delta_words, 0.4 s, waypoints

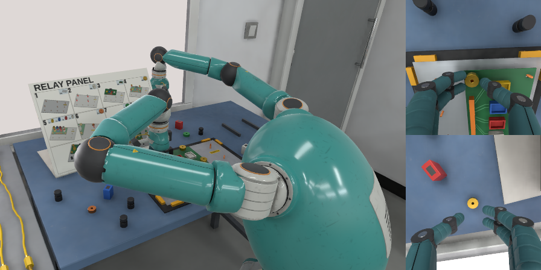R -150 559 1292, -1 100 -1, -88 -1 -47, 30, tips 0 -24 145, 12 23 146, -12 23 147. L -98 575 852, -1 100 0, -50 0 86, 22, tips 0 19 145, 12 -20 146, -12 -20 146. Base. Camera 623, 4 46 89, 100 -8 0

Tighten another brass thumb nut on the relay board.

R right 0t500500500i500499500m500500500 L left 1 up 2 near 2 ccw 50 open 1t500501500i500499500m500500500 B500500500
